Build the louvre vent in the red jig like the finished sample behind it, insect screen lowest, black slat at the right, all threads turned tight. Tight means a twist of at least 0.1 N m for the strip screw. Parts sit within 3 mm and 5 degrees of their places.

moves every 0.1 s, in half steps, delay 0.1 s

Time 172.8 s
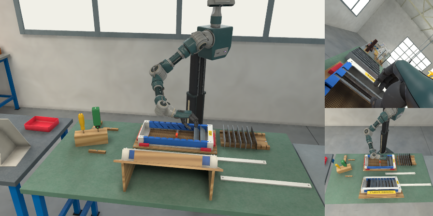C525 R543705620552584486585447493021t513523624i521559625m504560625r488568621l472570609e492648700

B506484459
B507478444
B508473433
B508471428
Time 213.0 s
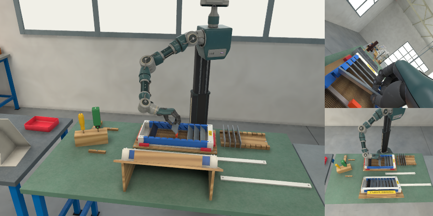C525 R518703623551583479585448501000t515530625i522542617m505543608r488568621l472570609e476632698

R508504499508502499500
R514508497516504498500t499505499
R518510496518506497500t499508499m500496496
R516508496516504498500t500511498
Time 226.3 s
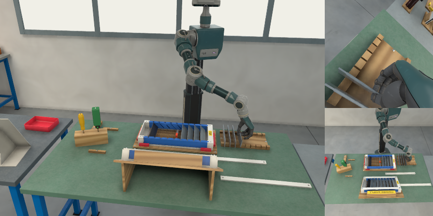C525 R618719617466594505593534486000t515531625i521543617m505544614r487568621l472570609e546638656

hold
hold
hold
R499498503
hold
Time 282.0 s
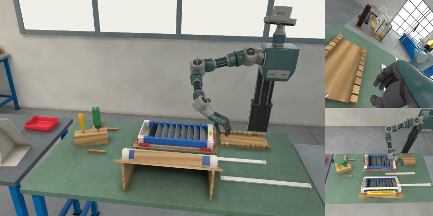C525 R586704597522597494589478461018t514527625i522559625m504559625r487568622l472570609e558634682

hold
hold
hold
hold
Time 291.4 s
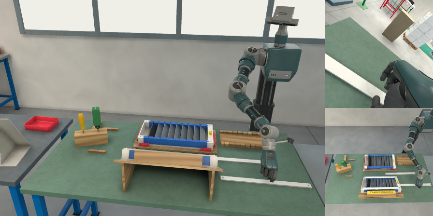C525 R624725521500600501484501401022t517521607i516573608m507544574r490540566l478539560e605650620

R493546503
R503534503
R503520503
R502512506
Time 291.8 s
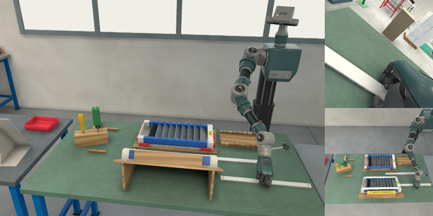C525 R623731521500600500484500401021t517521606i517572607m507544574r490540566l478539560e609653620

R502512506
hold
hold
R502488506e489488500
R508466505i500501502e478476500
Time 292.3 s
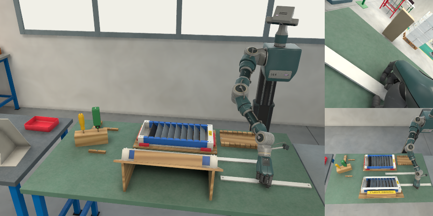C525 R623731521499600501484501401021t517521606i517572607m507544574r490540566l478539560e608652620

R537446501
R569438502
R588442501i500499499
R585448500498500501500
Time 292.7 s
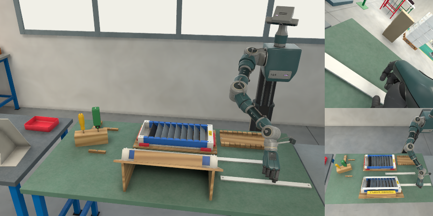C525 R634720520499600501484501401022t517521607i517573608m507544574r490540566l478539560e607647618

R566462501
R545474500499500498500
R524486502
hold
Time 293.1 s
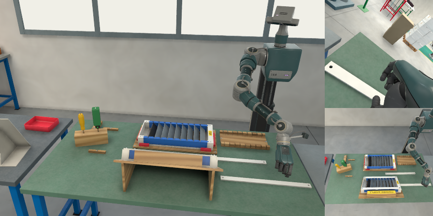C525 R644715520500600500484500401022t517521607i517572607m507544574r490540566l478539560e610646617

hold
R501498502
R497500503
R480506503e494498502
R457518505e484500508
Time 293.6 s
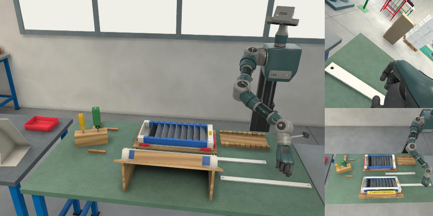C525 R643715520500600500484500401022t517521607i517572607m507544574r490540566l478539560e609646617

R429526505
R417536506501498502500
R423542505
R442548505
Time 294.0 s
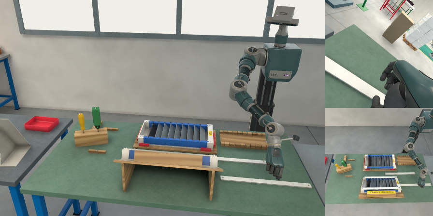C525 R628721521499600500485500401022t517521607i517572607m507544574r490540566l478539560e604648620

R470550505500500500500
R493544503
R503534503
R503520503
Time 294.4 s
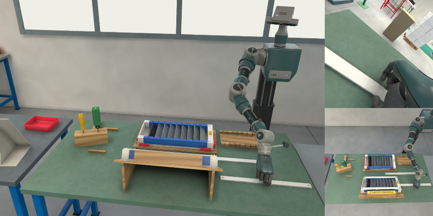C525 R623731521500600501485501401022t517521607i517572607m507544574r490540566l478539560e608652620

R501510504
Ri500501501
R501510504
hold
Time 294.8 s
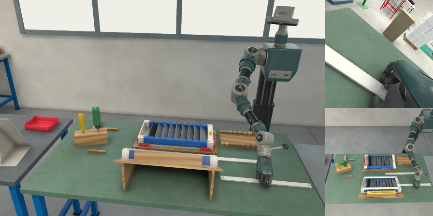C525 R623731521500600500485500401021t517521606i517572607m507544574r490540566l478539560e609653620

R502506506
R502486506i499502502
R508464505t500500501
R537444501e485472495
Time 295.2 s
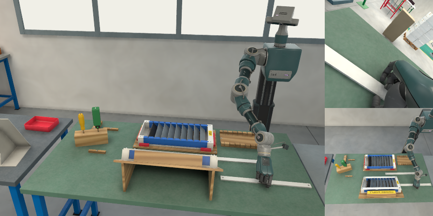C525 R623730521500600501485501401022t517521607i516573608m507544574r490540566l478539560e606651621

R569440502i500499500e503470486
R587444499500500500500t500500499i500499499e519476482
R585450500e525482482
R568462500e524488485
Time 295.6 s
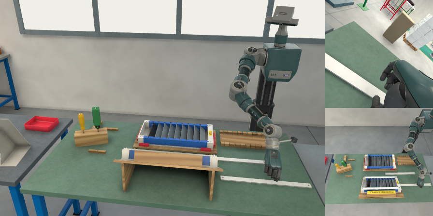C525 R636719520500600500485500401021t517521606i517572608m507544574r490540566l478539560e608646618

R545474500e519490489
R522488502
R510494503
hold
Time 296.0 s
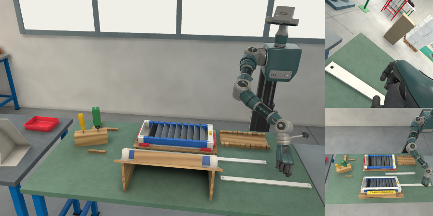C525 R644715520500600500485500401021t517521606i517572608m507544574r490540566l478539560e610645616

hold
R496502501
R493506503
R491510504
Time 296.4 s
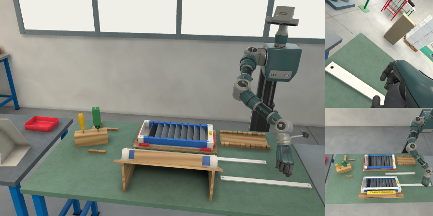C525 R643715520500600501485500401021t517521606i517572608m507544574r490540566l478539560e610645616

R491510504
R491508504
R491508504
R493508503
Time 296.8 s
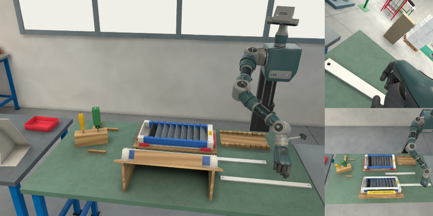C525 R641717520500600501484501401021t517521606i517572608m507544574r490540566l478539560e609646617

R493508503
R493508503
R491508504
R491508504
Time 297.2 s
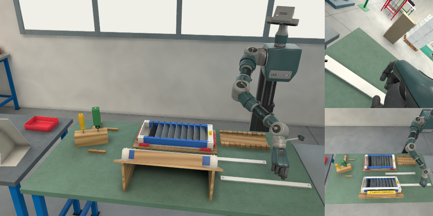C525 R638719520500600501485501401021t517521606i517572608m507544574r490540566l478539560e609647618

R490508502
R493508503
R493508503
R493508503
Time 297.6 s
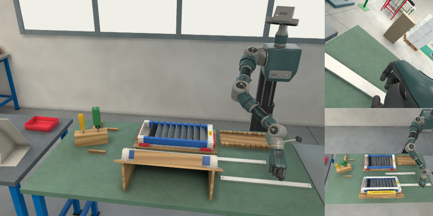C525 R636721520500600501485501401021t517521606i517572608m507544574r490540566l478539560e608648618

R491508504
R491508504
R491508504
R491508504
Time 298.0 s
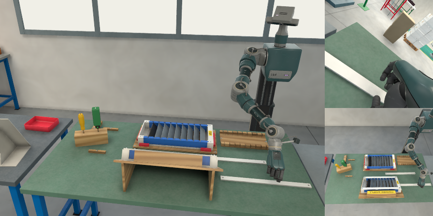C525 R634723521500600501485501401021t517521606i517572608m507544574r490540566l478539560e608649619

R493508503
R490508502
R493508503
R493508503
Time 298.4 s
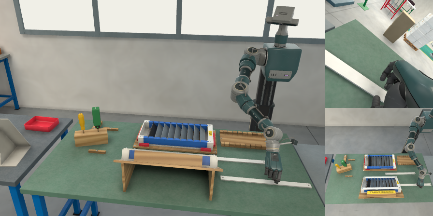C525 R632725521500600500485500401021t517521606i517572608m507544574r490540566l478539560e608650619

R493508503
R491508504
R491508504
R491508504
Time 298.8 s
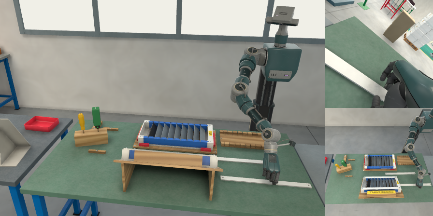C525 R629727521500600501485501401021t517521606i517572608m507544574r490540566l478539560e608651619

R493508503
R493508503
R491508504
R491506504
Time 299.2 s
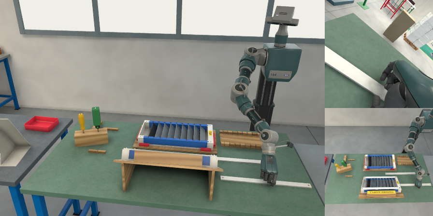C525 R627729521500600501485501401021t517521606i517572608m507544574r490540566l478539560e608652620

R491508504
R493508503
R493508503
R493508503
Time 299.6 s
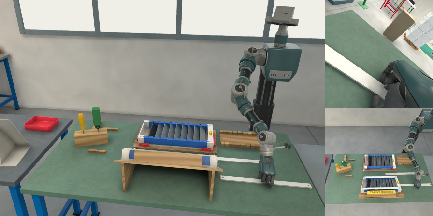C525 R625731521500600500485500401021t517521606i517572607m507544574r490540566l478539560e608652620

R491508505
R489512506
R487514505
Rt500500501
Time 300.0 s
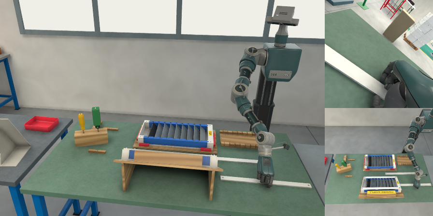C525 R624732521500600500485500401020t517522605i517571606m507544574r490540566l478539560e609653620

Ri499502502
Rt499500502i499503503
hold
R496514506t499502501i500500502
Rt499505501i500496502
Rt500505500i500496501
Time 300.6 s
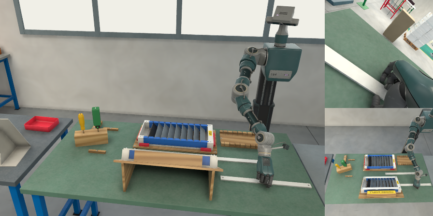C525 R623732520500600500485500401019t517523606i517570607m507544574r490540566l478539560e609653620

Rt499499501i500496501
Ri500496501
Ri500496501
hold
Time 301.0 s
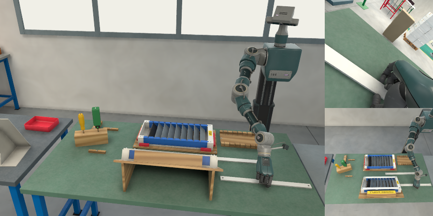C525 R623732520500600500485500401016t517524606i518565607m507543574r490540566l478539560e609653620

Rt500499501i500501501
Rt500506499i501496499m500500499r500501499l500500498
Rt501512497i502490496m500500497r500500497l501500497
Rt501516495i503485493
Rm500500497r500500497l501501497
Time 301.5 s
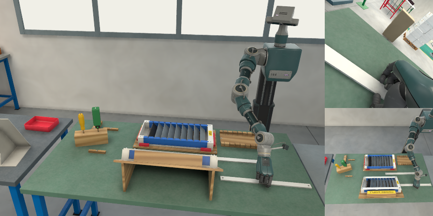C525 R623732520500600500484500401013t518526606i518565607m507544572r490540564l479539558e609653620

Rt500516494i502483492m500500497r500500497
Rm500500497r500500497l500500498
Rm500500497r500500497l500500498
Rm500500497l501498499
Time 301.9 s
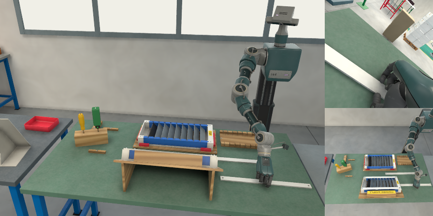C525 R623731521500600500485500401013t517526606i517565607m507544569r490540561l479540555e609653620

Rt501513495i502487494
hold
hold
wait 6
R505490507
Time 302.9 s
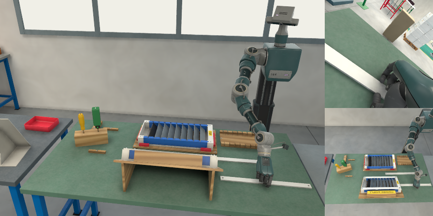C525 R623731521500600500485500401013t517527606i517566607m507544566r490540559l479538554e609653620

R512460510e469476503
R521420516e449456506
R524394530
R511394552
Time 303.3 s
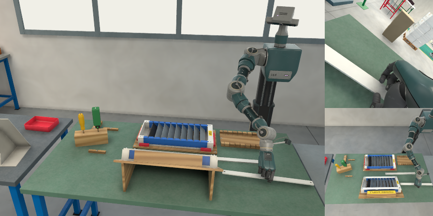C525 R626719523500600500484500401013t518527607i517565607m507544566r490540559l479538554e599646622

R487408567
R459428577
R439448583e415464568
R423464580i502487494
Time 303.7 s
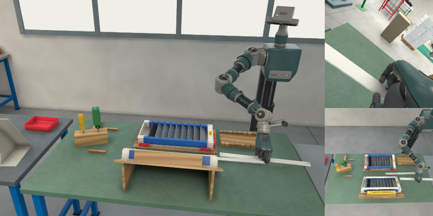C525 R619704538499600500484500401013t518527607i517565607m507544566r490540559l479538554e582638633

R415474575502498499500
R410480572
R409480570
R406482569
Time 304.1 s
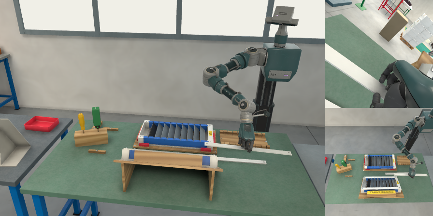C525 R600700552500600500485500401013t518527607i517565608m507544566r490540559l479538554e568634650

R408482569
R408482569499498498500
R408482569
R406482569e474466580
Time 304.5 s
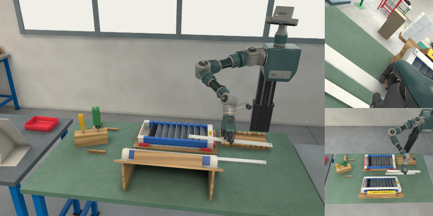C525 R580696566500600499486499401013t518527607i517565608m507544566r490540559l479538554e560629668

R408482569
R408482567
R408484567
R405482566
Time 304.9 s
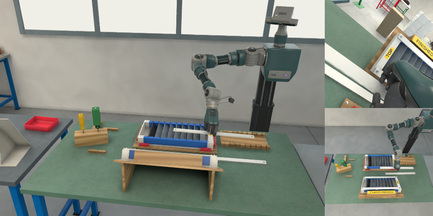C525 R561693580500600499486500401013t518527607i517565608m507544566r490540559l479538554e557624684

R407482565
R407482565
R412484563
R429486550
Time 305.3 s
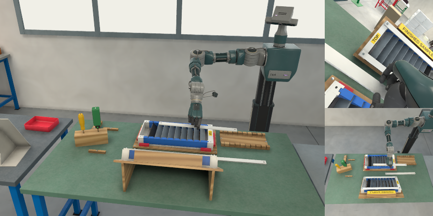C525 R541690593501600499486499401013t518527607i517565608m507544566r490540559l479538554e556620696

R451488535
R477492517
hold
hold
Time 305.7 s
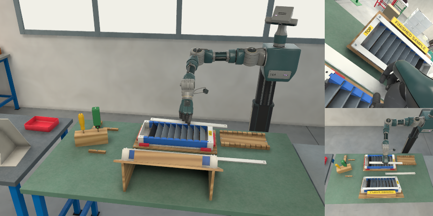C525 R534689597501600499486499401013t518527607i517565608m507544566r490540559l479538554e557619698

hold
hold
hold
R486516503502500499500
R467536504
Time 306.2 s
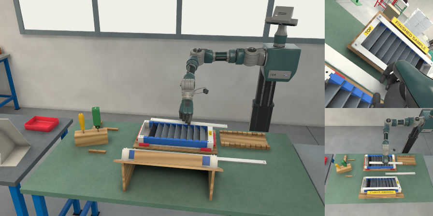C525 R534689597501600500486500401013t518527607i517565608m507544566r490540559l479538554e557619698

R448558504504498499500
R437568504503498497500
R437572504
R446568505502500499500
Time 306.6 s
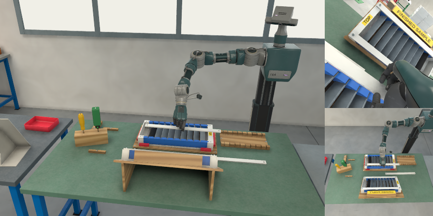C525 R522702598503600502487502401013t518527607i517565608m507544566r490540559l479538554e557625689

R470558505
R491548504
R501532502
R503518501
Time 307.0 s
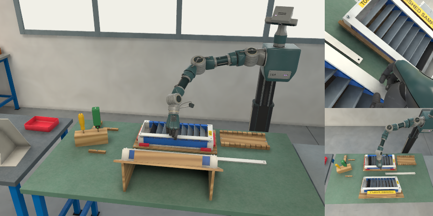C525 R516714598503600503488503401013t518527607i517565608m507544566r490540559l479538554e558630682

hold
hold
R503498503
hold
hold
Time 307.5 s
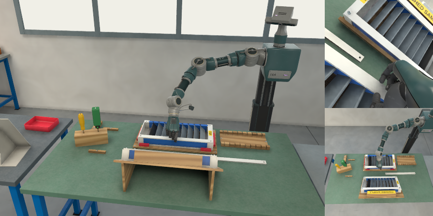C525 R516716598503600502487503401013t518527607i517565608m507544566r490540559l479538554e558631682

R503500503
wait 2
R503502503t500507497i501493497
Rt500499500i500499500
Ri500501500
Rt500498500i500502500
Rt500497500i500502500
Rt499497500i499503500
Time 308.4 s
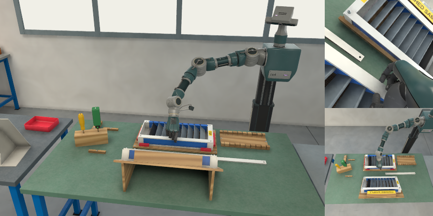C525 R516716598503600503487503401015t518525607i517567608m507544566r490540559l479538554e558631682

Rt499497500i499504500
R504496500m500500502r500500501l500500501
Rm500500505r500500502l500500503
Rm500500506
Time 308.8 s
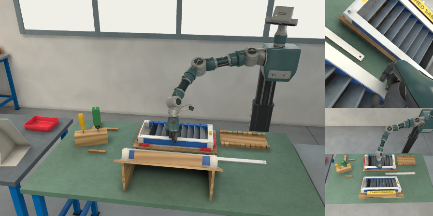C525 R516716598503600503487503401021t517522607i517571608m507543567r490540560l479538555e558631682

Rm500500505r500500502
Rt500501500r500500502l500500501
Rm500500502r500500502l500500501
Rr500500502l500500501
